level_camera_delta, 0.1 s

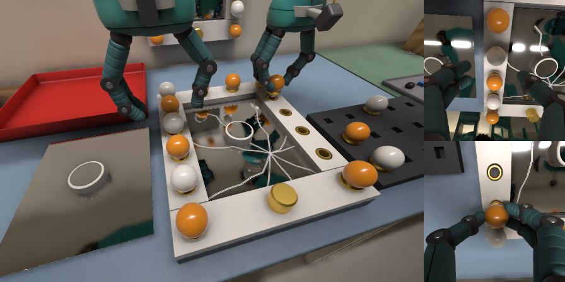R 131 169 334, 1 100 -1, -96 0 -27, 23, tips 0 -19 144, 12 21 146, -12 21 146. L -61 141 211, 0 100 0, 97 0 26, 64, tips 0 41 146, 12 -40 147, -12 -40 147. Base. Head -9 46. Camera 241, 0 72 70, 100 0 0

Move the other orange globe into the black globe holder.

R500469499500500500485t500528486i500478491m500475490 L500499500500500500501t500500500i500500500m500500500 B500500500
